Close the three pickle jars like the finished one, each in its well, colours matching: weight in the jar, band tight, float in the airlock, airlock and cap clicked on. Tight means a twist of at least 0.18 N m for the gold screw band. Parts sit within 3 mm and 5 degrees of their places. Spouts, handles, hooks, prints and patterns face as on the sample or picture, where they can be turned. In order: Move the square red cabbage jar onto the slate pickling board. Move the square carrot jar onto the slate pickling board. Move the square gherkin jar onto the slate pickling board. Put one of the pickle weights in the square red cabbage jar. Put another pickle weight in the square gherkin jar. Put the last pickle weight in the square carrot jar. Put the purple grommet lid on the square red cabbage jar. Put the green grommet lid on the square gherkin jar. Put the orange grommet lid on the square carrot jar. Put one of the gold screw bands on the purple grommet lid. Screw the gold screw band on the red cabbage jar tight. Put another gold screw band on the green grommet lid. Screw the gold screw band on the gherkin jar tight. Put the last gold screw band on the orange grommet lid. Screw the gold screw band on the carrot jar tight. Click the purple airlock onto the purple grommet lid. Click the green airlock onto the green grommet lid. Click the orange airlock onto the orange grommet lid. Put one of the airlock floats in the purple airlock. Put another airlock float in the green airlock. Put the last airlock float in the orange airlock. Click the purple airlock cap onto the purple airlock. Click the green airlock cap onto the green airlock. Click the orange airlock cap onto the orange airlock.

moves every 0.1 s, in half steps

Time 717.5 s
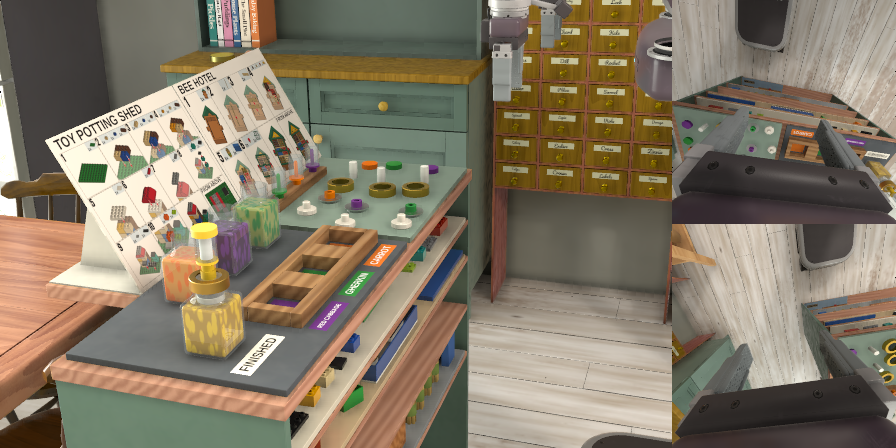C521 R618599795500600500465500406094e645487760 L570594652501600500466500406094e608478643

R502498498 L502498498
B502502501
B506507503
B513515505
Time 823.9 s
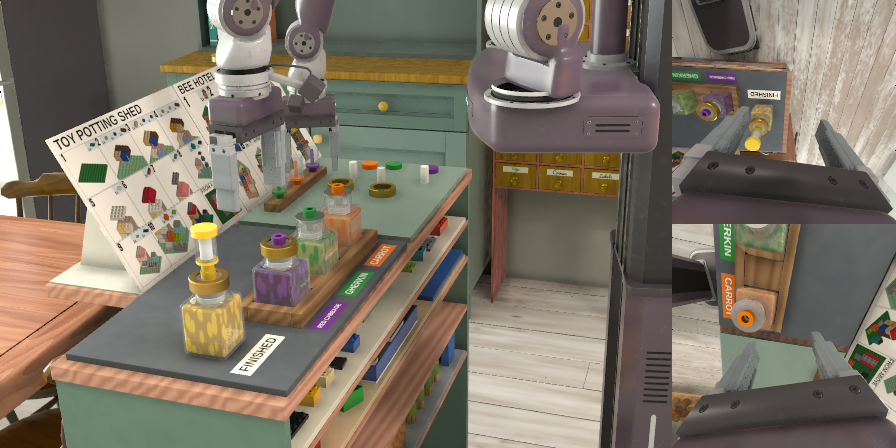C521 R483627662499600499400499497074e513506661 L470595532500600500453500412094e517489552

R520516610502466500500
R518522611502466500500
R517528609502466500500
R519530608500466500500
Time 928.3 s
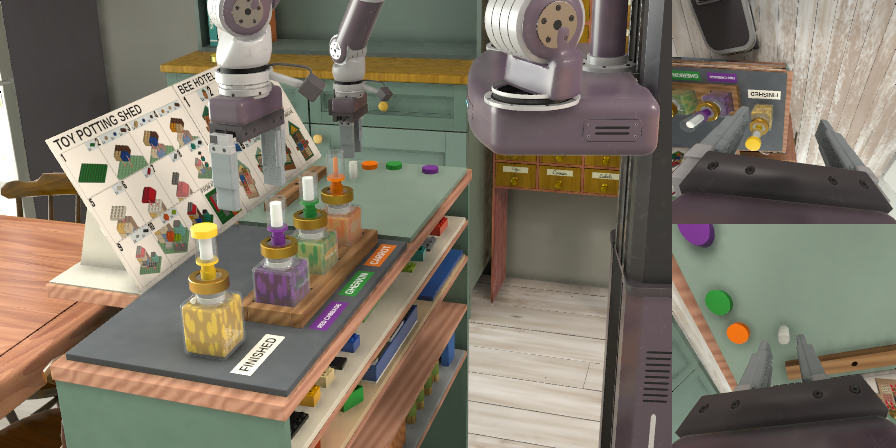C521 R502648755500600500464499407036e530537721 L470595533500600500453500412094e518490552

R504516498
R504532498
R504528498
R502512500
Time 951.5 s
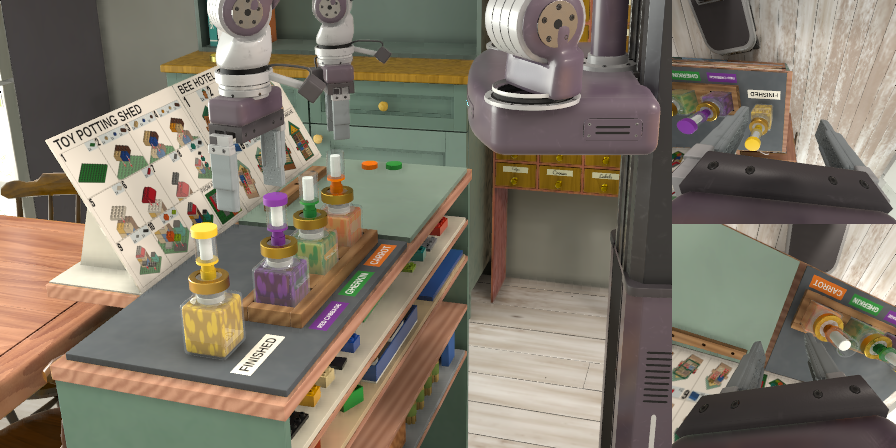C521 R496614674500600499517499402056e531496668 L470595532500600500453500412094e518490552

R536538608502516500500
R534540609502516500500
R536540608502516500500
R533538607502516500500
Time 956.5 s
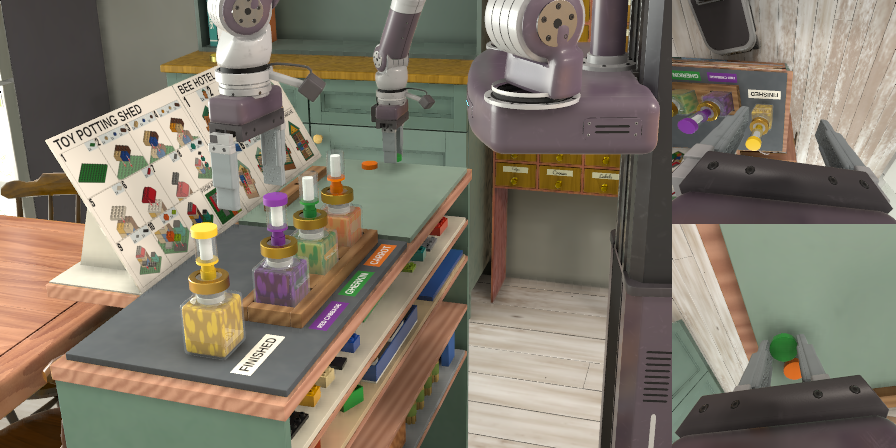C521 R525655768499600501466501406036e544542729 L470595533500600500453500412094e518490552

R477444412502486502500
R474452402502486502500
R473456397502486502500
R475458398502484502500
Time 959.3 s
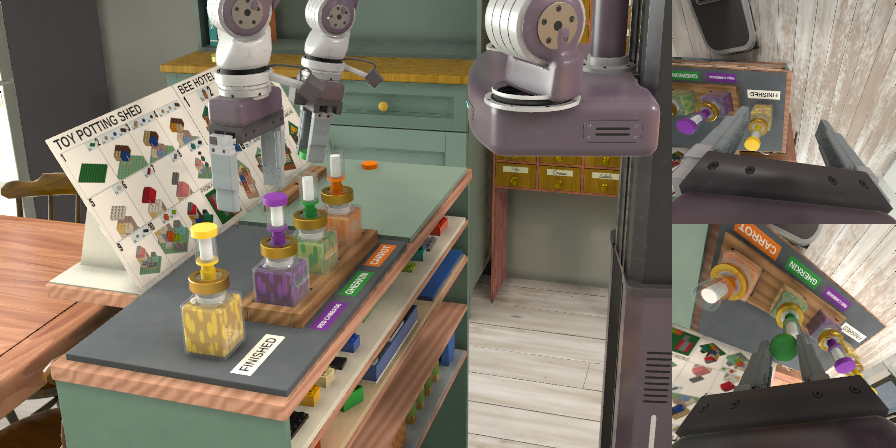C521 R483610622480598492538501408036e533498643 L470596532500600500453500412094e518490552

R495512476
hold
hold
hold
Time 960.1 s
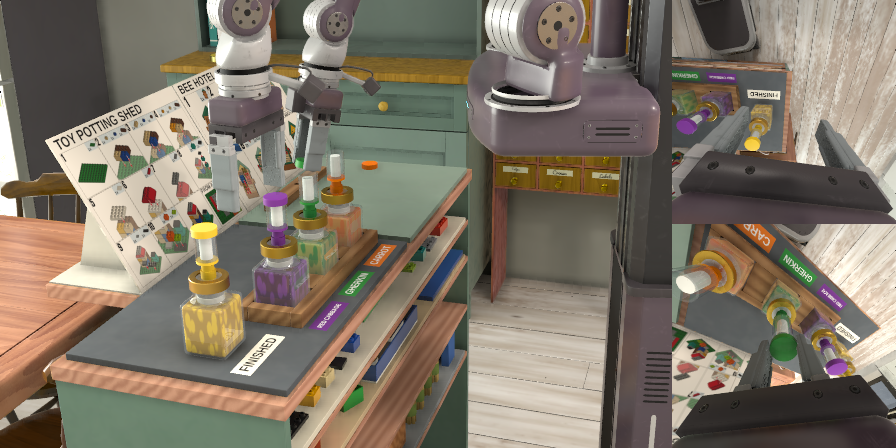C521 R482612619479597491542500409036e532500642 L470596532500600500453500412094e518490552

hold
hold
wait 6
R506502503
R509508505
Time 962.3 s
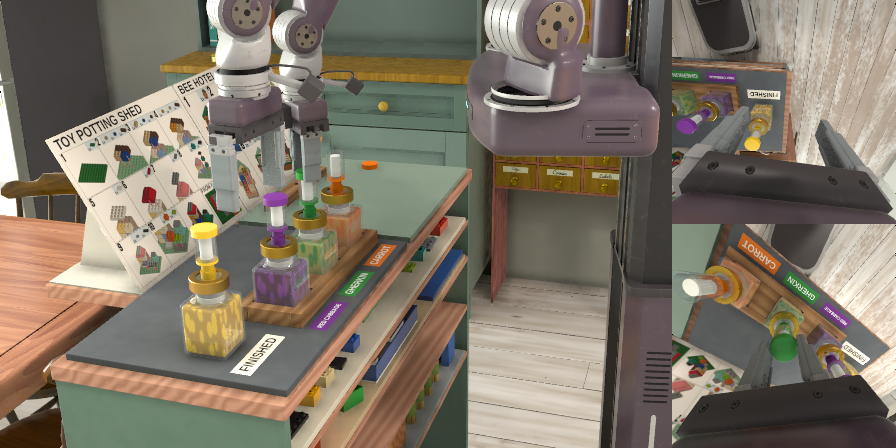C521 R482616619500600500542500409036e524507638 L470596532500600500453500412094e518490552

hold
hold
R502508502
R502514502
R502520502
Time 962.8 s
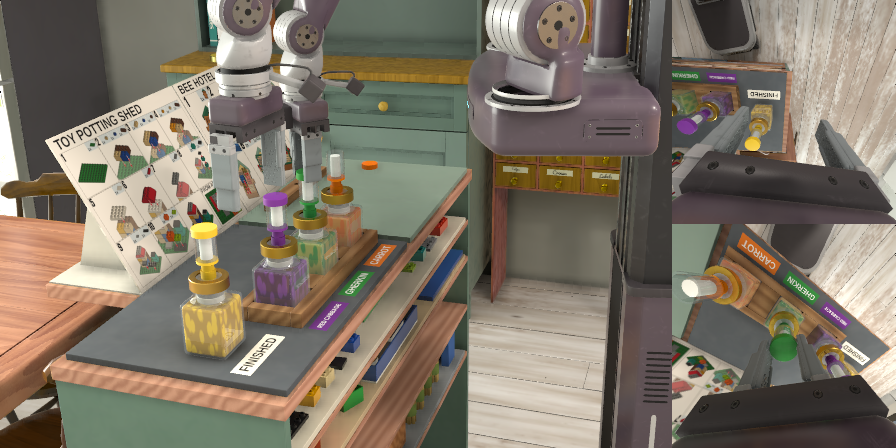C521 R482616619500600500542500409036e524507638 L470595532500600500453500412094e518490552

R502526502
hold
R502522504500500498500
R502512502
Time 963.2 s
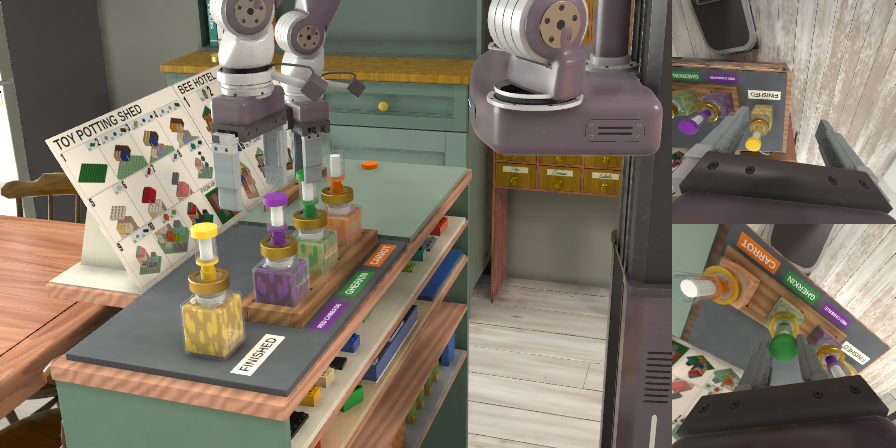C521 R482617619499600500542500409036e524507638 L471595533499600500453500412094e518490552

R502500502
R502492502
R502484502
hold
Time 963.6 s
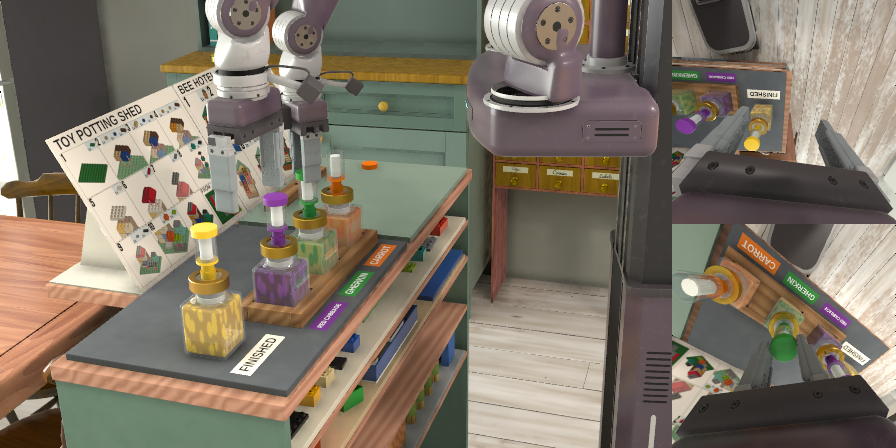C521 R482616619500600500542500409036e524507638 L469596532500600500453500412094e518490552

R504488503
hold
R502494502
hold
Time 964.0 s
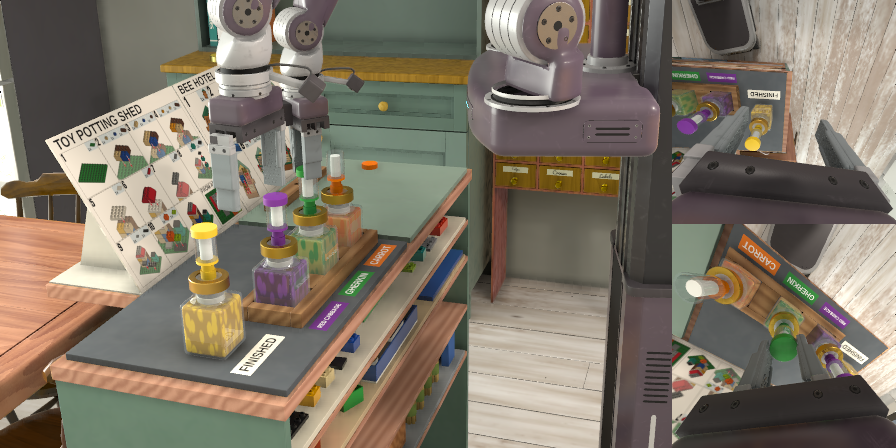C521 R482615619500600500542500409036e525506638 L470595532500600500453500412094e518490552

hold
R502502502
R502506502
R502508500
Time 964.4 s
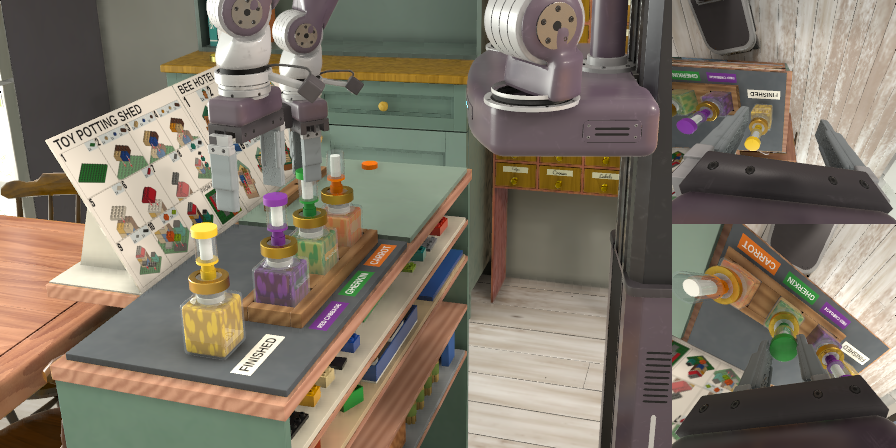C521 R482617619500600500542500409036e524507638 L470595532500600500453500412094e518490552

R502504500500500500520
R502504502
hold
hold
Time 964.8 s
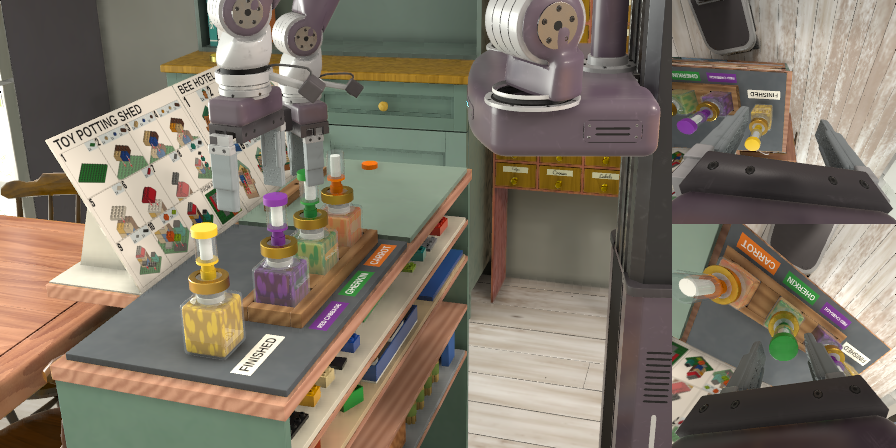C521 R482617619500600500542500409056e523508638 L470596532500600500453500412094e518490552

R502494502
R504478501
R506464513
R512462547500506500500
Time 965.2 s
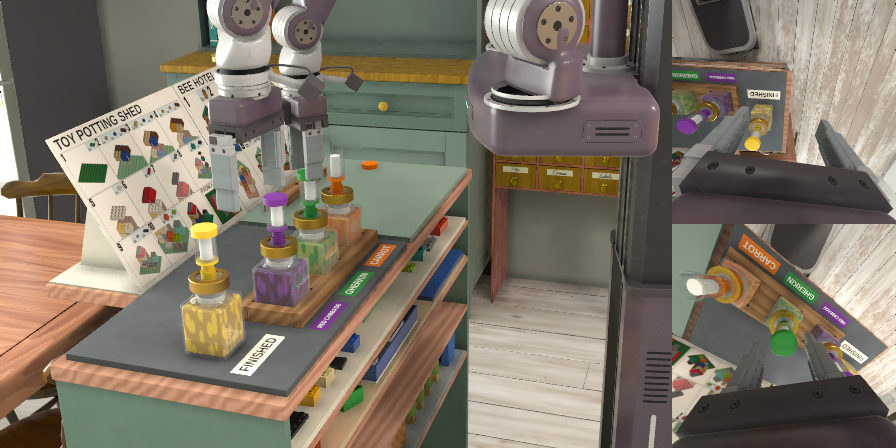C521 R482614620500600500542500409056e525505639 L470596532500600500453500412094e518490552

R518470580500512500500
R520484600500516500500
R521496608500516500500
R524502612502514500500
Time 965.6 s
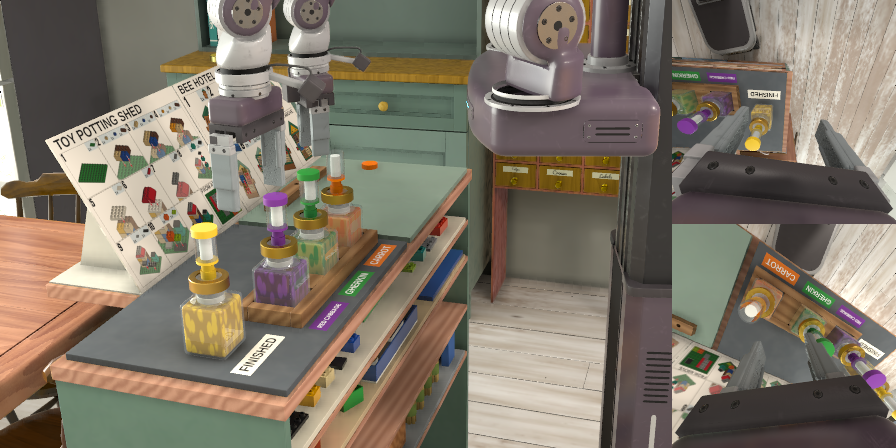C521 R485610636500600499534500406056e528498650 L470595532500600500453500412094e518490552

R524502612502514500500
R524504610502516500500
R524510610502516500500
R524518612502514500500
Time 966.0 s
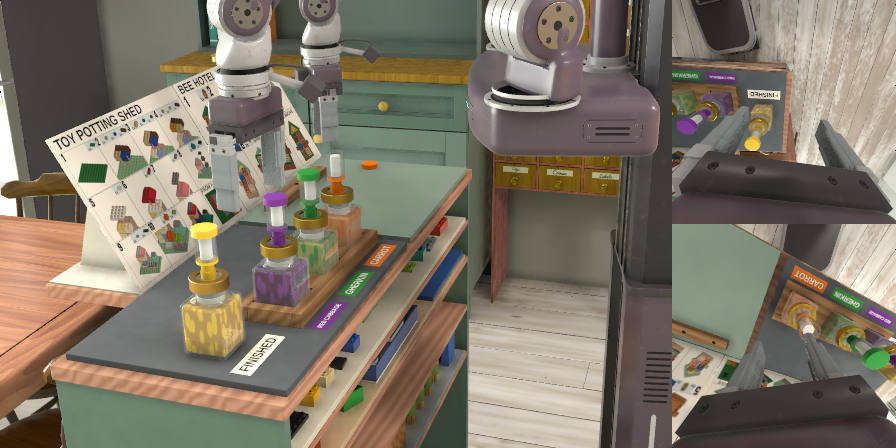C521 R490611658500600499524500403056e530496662 L470596532500600500453500412094e518490552

R522524610500514500500
R524532610502516500500
R521536606502516500500
R521538604502514500500
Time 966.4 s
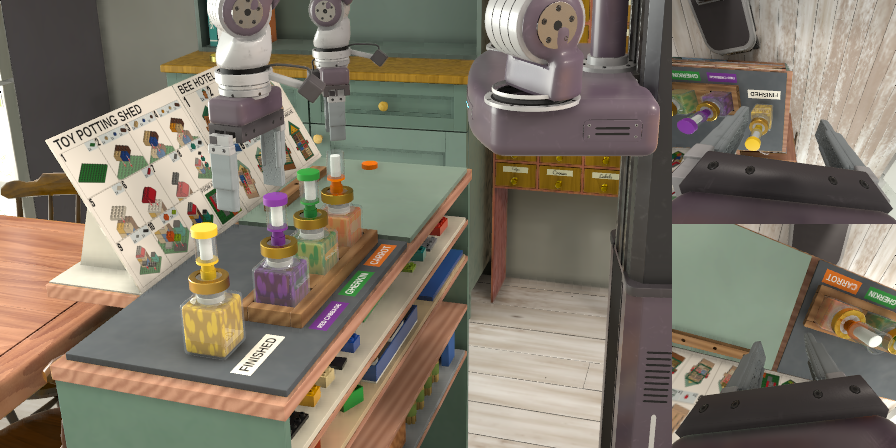C521 R494617683500600499512499401056e528500675 L470595533500600500453500412094e518490552

R523538604502514500500
R523538604502516500500
R523538604502516500500
R523540606502514500500
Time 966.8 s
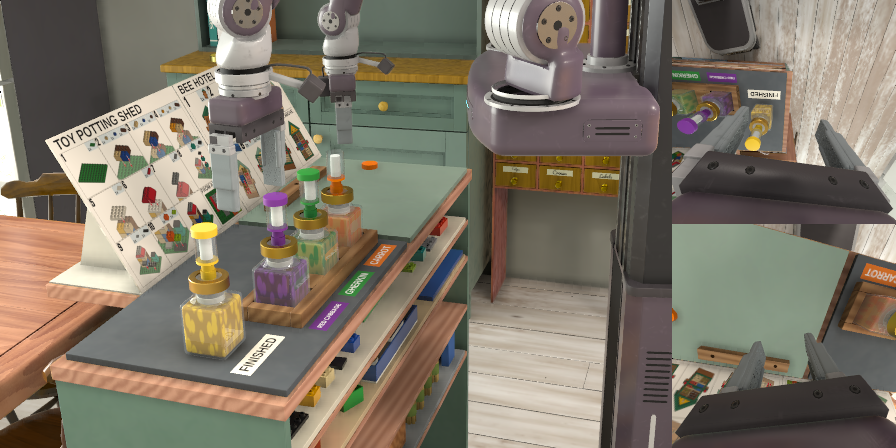C521 R498624701500600499503499400056e528507689 L470595533500600500453500412094e518490552

R521540604502514500500
R521538604502516500500
R521538606502516502500
R521538606502514502500
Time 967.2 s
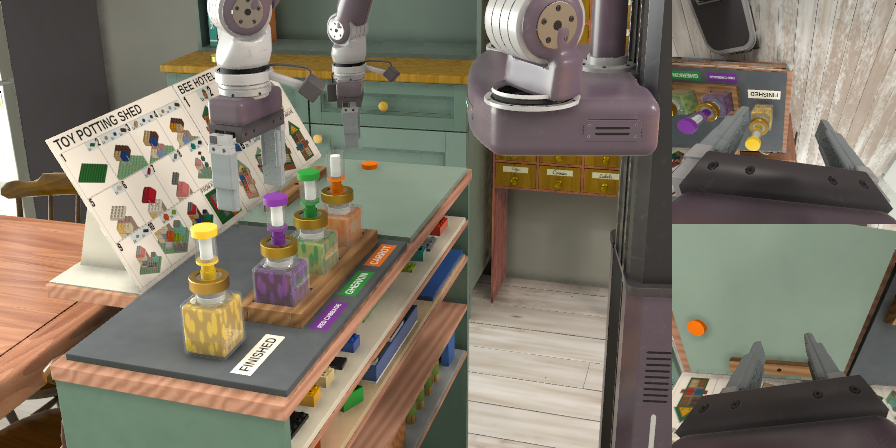C521 R502632723500600499492499400056e529516704 L470595533500600500453500412094e518490552

R521538602502514500500
R521538604502516500500
R521538604502516500500
R521540604502516500500
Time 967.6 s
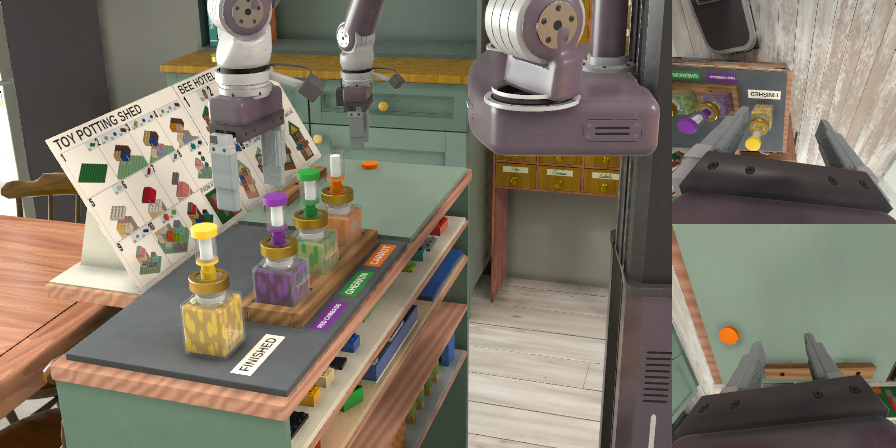C521 R507641747500600499480499402056e533527717 L470595533500600500453500412094e518490552

R523540602504514500500
R520538600504514500500
R519538588502514502500
R514538565502516502500
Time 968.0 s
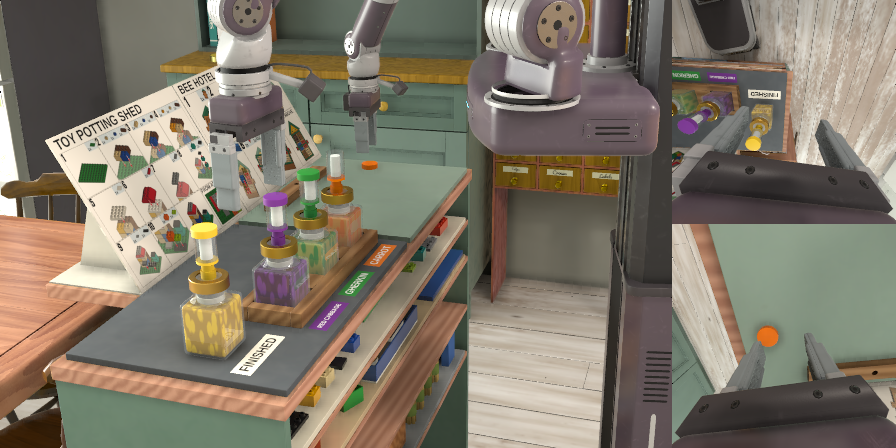C521 R511649767500600499470499404056e537542727 L470595533500600500453500412094e518490552

R509534541502514500500
R504518518
hold
R502498498
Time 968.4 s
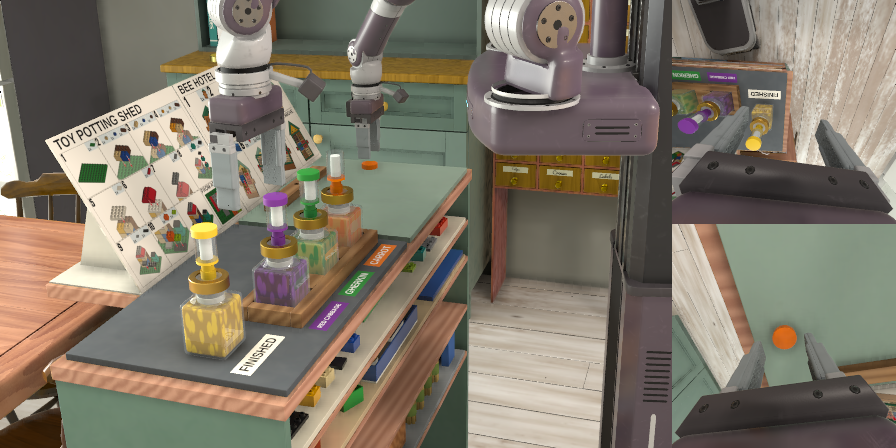C521 R512654772500600499465499407056e538549729 L470595533500600500453500412094e518490552

hold
hold
hold
hold
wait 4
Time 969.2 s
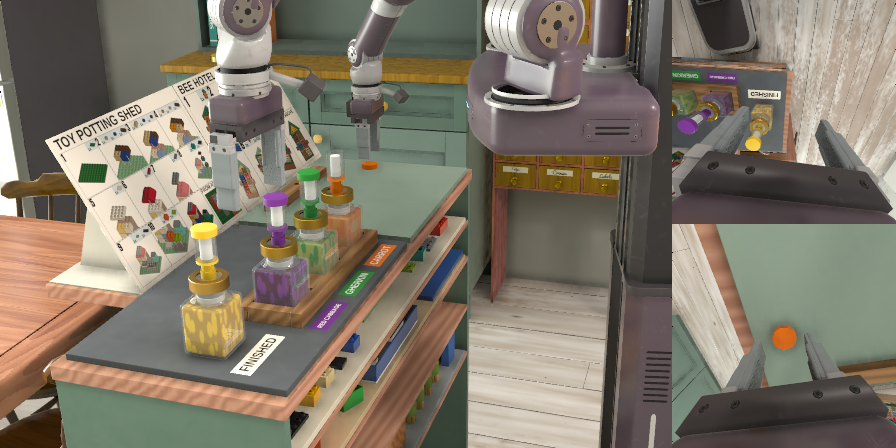C521 R512654772500600500465500406056e538549729 L470595533500600500453500412094e518490552

R502514498
R502528498
R501532496
R502526498
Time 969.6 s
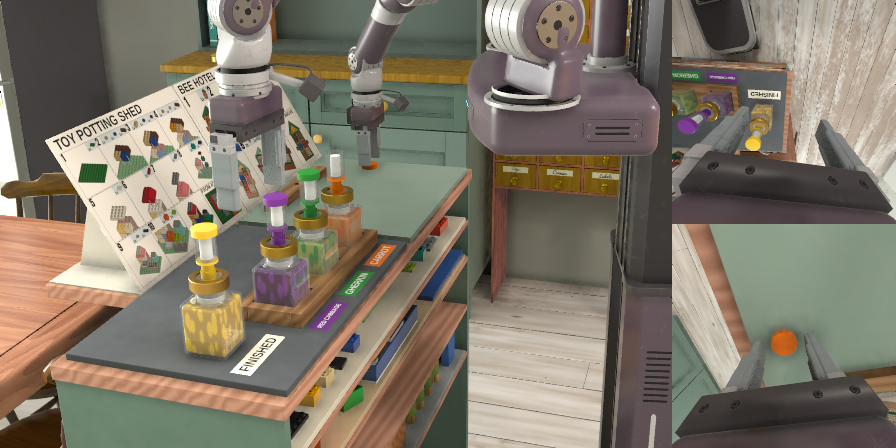C521 R512659772500600500465500406056e538554729 L470595533500600500453500412094e518490552

R502518498
R502508498
hold
hold
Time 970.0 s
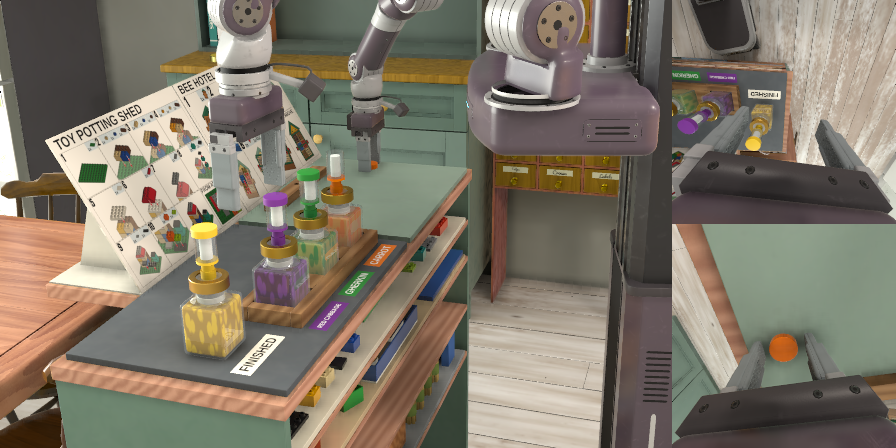C521 R512662772500600500465500406056e538557729 L470595533500600500453500412094e518490552

R502498500500500502468
hold
hold
hold
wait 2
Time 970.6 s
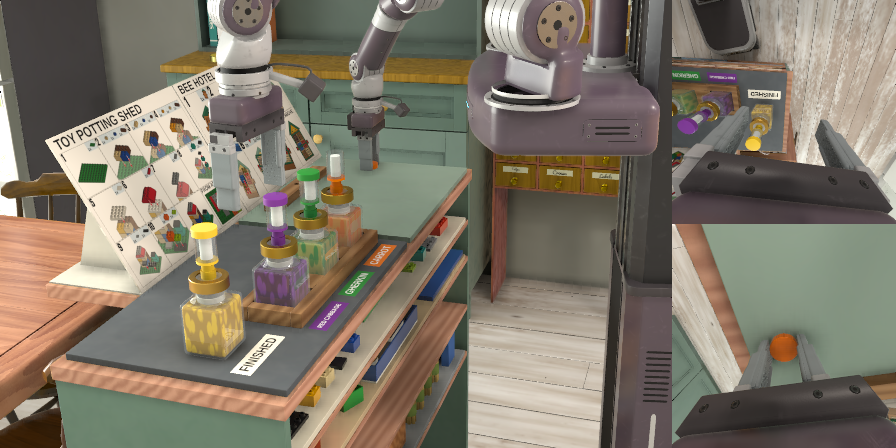C521 R512662772499600500465499406036e538557729 L470595533500600500453500412094e518490552

R502482498
R501466492502500500500
R496450464502496500500
R492442433502490502500
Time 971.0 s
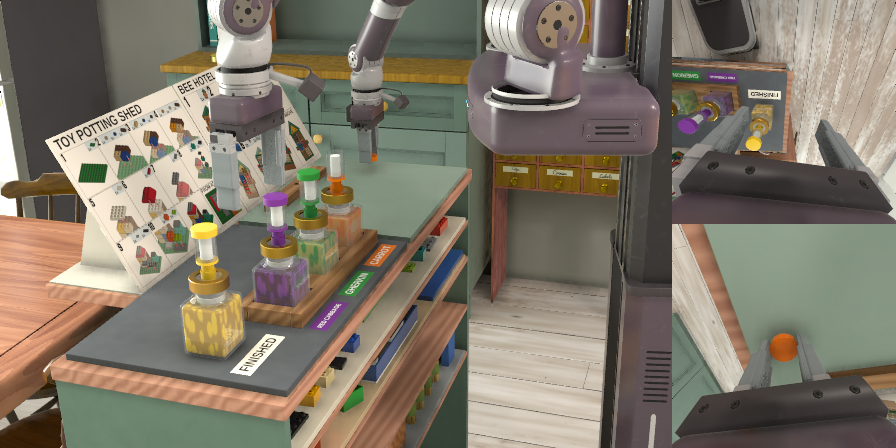C521 R511655768499600501466501406036e537549728 L470595533500600500453500412094e518490552

R488440407504488501500
R489448395502488502500
R489454391502488504500
R489456393500486504500
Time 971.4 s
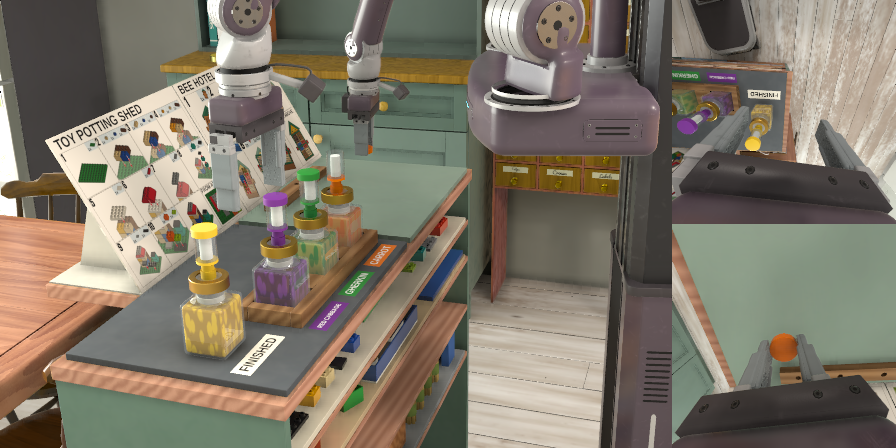C521 R508645750497600505474504404036e534530718 L470595533500600500453500412094e518490552

R489454391500486504500
R487456393500488504500
R487456393500488504500
R487456393500486504500
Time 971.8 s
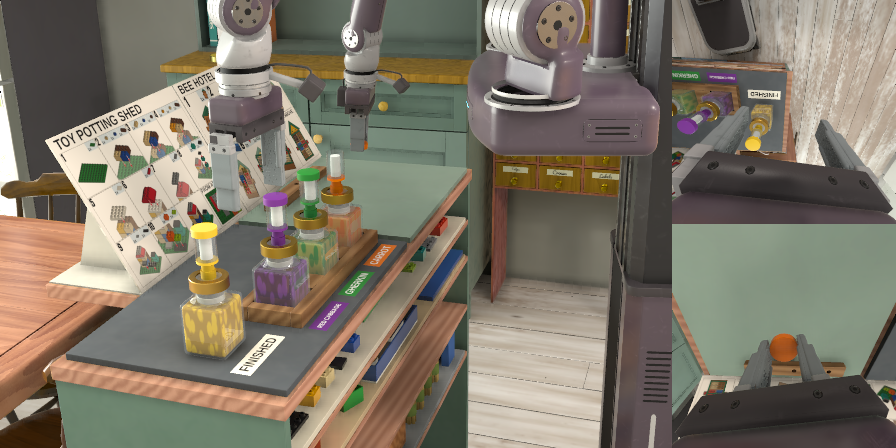C521 R505636728493600506482505402036e531516704 L470595533500600500453500412094e518490552

R487454393500486504500
R487456393500486504500
R487456391499486506500
R487456391499488506500
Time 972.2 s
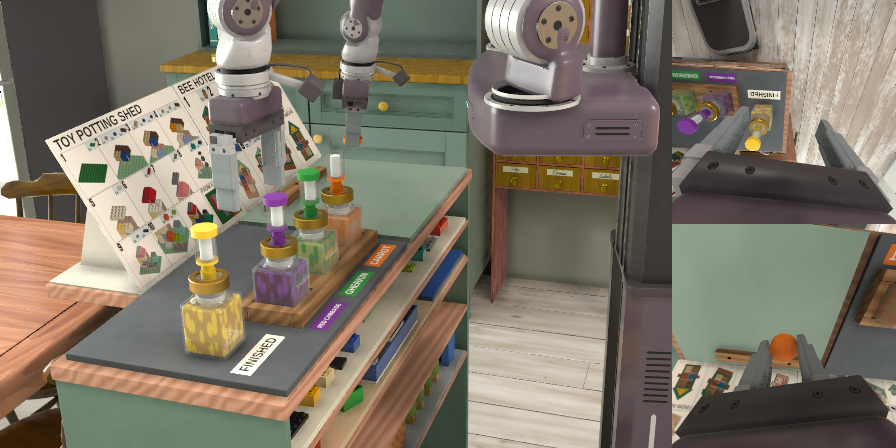C521 R501626703488599507493506400036e531506689 L470595533500600500453500412094e518490552

R487456391497488506500
R487456391497486504500e517462427
R485456391497486504500e520466431
R484456389495486507500e522468433
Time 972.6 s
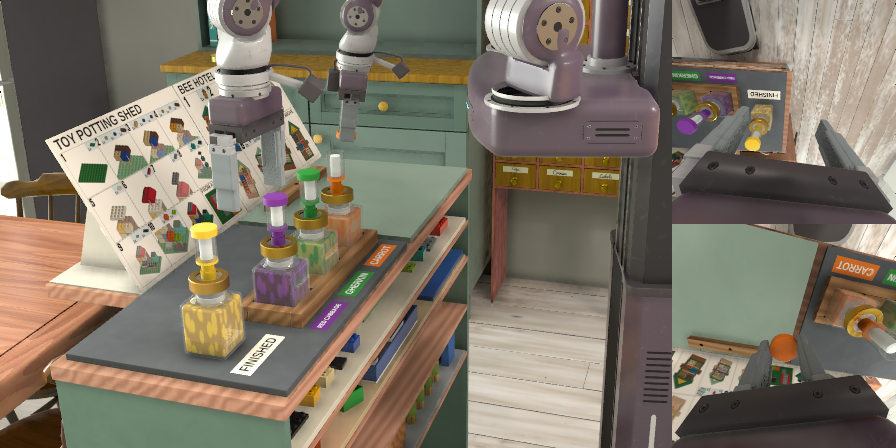C521 R498617681484599504502505400036e534498674 L470595533500600500453500412094e518490552

R484456389495486507500e523470439
R486460389495486505500
R486468387493488505500
R487480391493488505500
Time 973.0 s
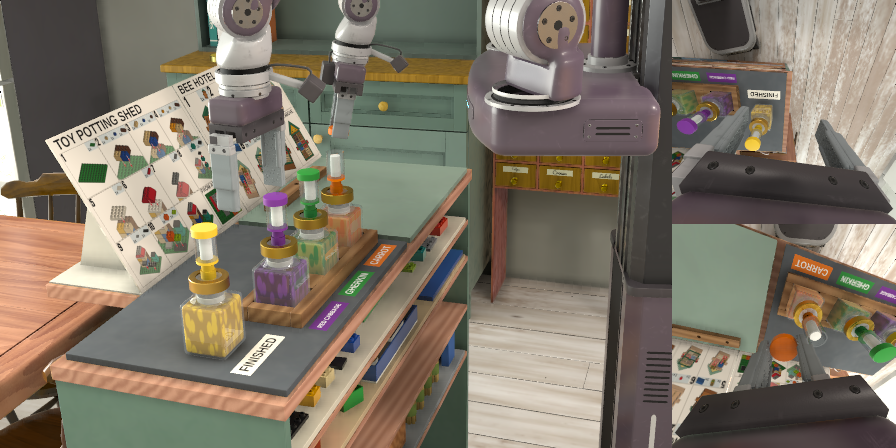C521 R495610658480598500510502401036e539492662 L470595532500600500453500412094e518490552

R490500417495486505500
R493514444497486504500
R499514474
hold
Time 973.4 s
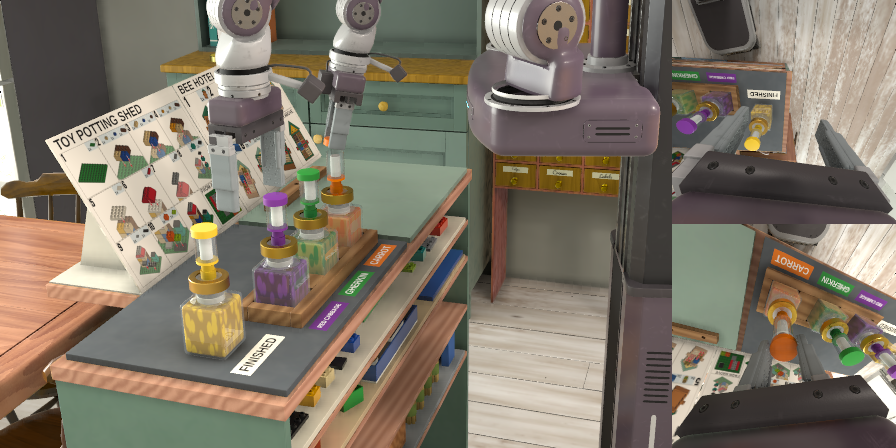C521 R493612648478597497517501402036e538494656 L470596532500600500453500412094e518490552

hold
hold
hold
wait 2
R502500504
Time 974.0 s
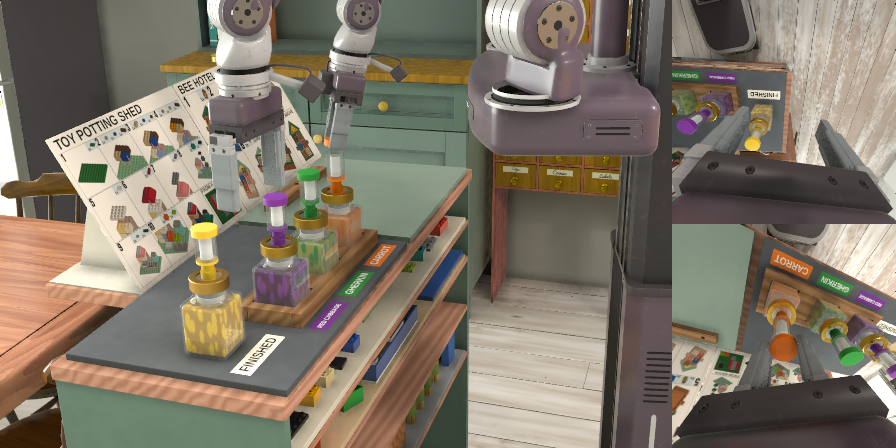C521 R493612648478597496518500402036e538494656 L470596532500600500453500412094e518490552

hold
hold
R502498502
hold
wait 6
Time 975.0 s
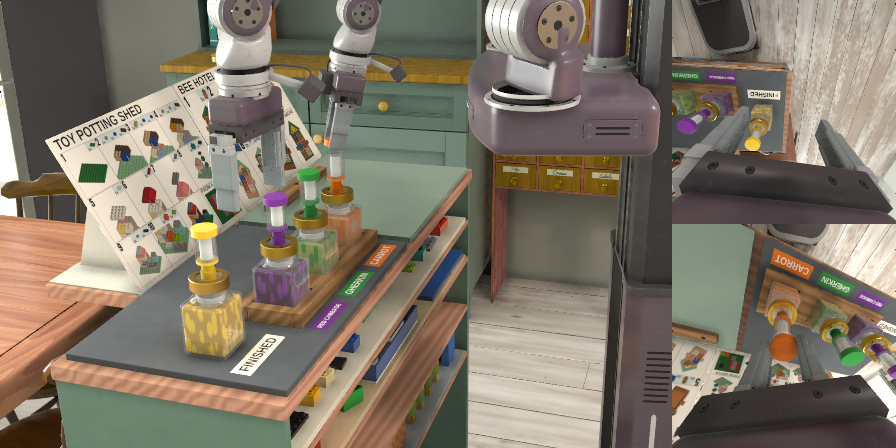C521 R493612649478597496518500402036e537494656 L470595532500600500453500412094e518490552

R506504503
R509508505
R509508505
R504506501
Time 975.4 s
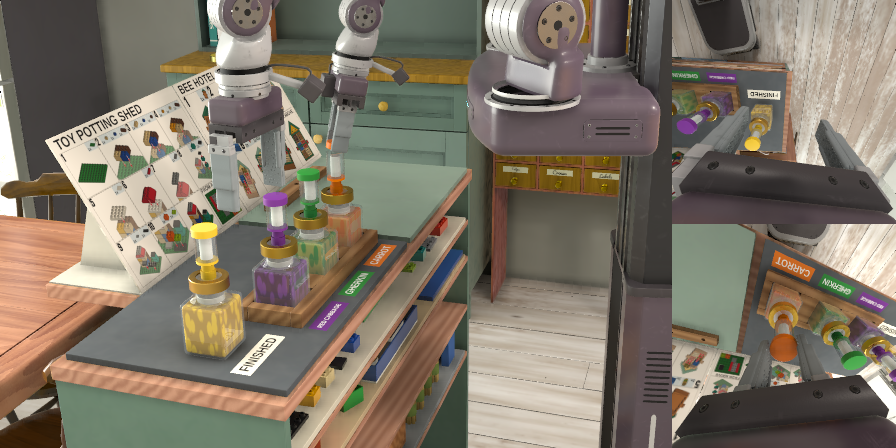C521 R494613649478597496518500402036e537495656 L470595532500600500453500412094e518490552

R496504500
R490502499500500498500
R492502499501500488500
R496504500503500475500
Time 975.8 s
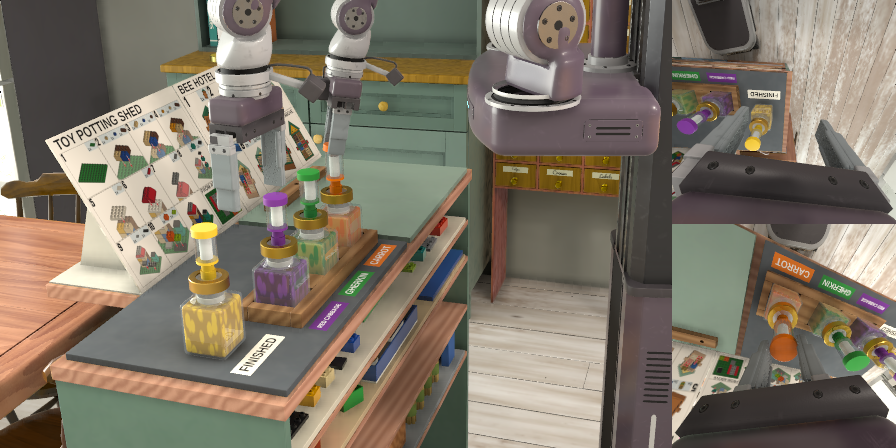C521 R493614649484599497517500402036e535496656 L470595532500600500453500412094e518490552

R500506502506500471500
R500506502505498473500
R504506501504500483500
R508504501
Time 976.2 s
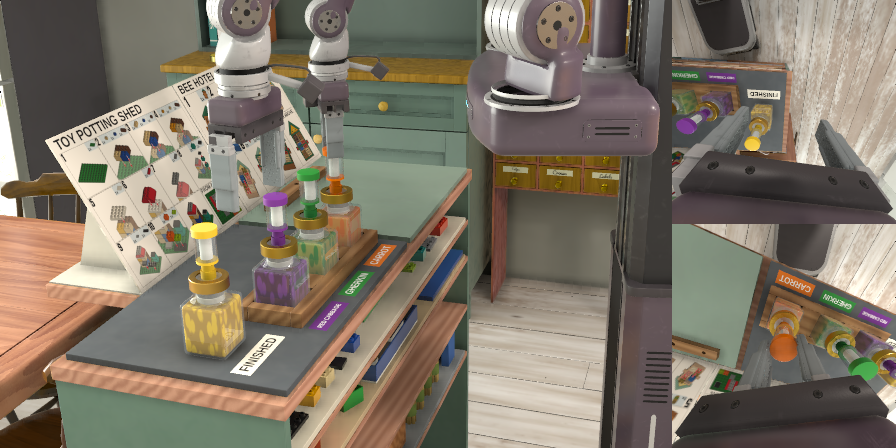C521 R493616649500600500518500402036e529499655 L470596532500600500453500412094e518490552

R508502501500500500500
hold
hold
hold
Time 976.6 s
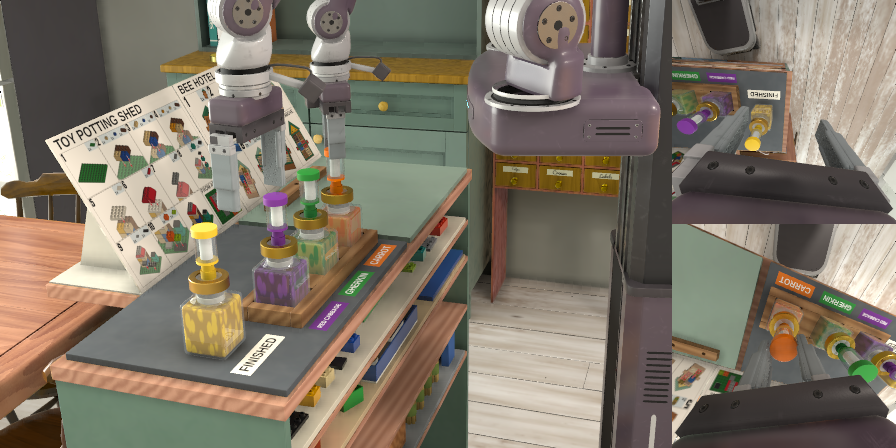C521 R493616649500600500518500402036e529499655 L470595532500600500453500412094e518490552

R502508502
R502516502
R504520501
R502522502
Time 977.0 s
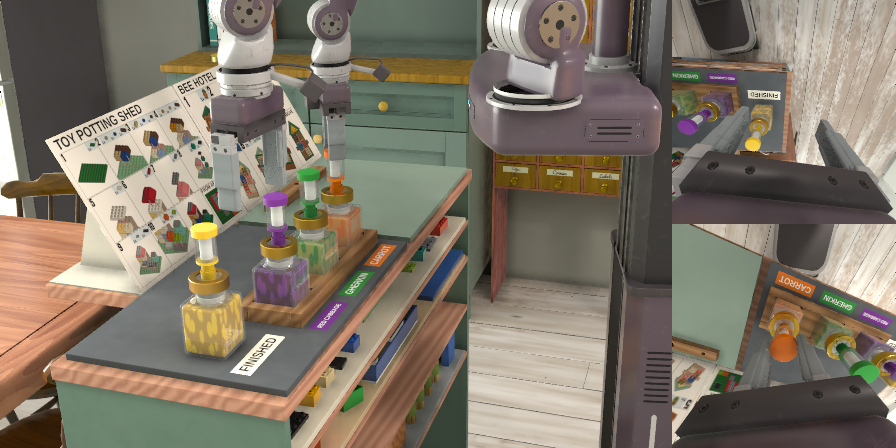C521 R493617649499600500518500402036e528500655 L470595532500600500453500412094e518490552

R502524502
R502522502
R504512501
R504500501
